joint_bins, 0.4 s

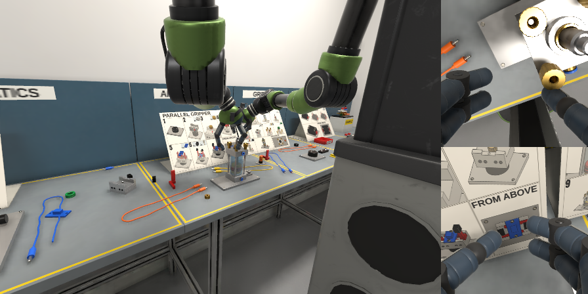R joints 19 7 81 52 -65 52, 638 -320 173, 65 -12 -75, -18 -98 0, 23, tips 0 -20 146, 12 19 147, -12 20 147. L joints -35 15 80 40 -89 99, 436 -119 173, 0 0 -100, -47 -88 0, 44, tips 0 33 146, 12 -28 147, -12 -28 147. Torso joints 837. Base. Camera -152 318 388, 79 -53 -29, -55 -83 3

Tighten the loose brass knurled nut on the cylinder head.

129 128 129 128 127 128 46 128 128 128 128 128 128 128 128 128 114 139 112 126 140 136 76 128 130 129 128 128 128 128 128 128 128 128 128 128
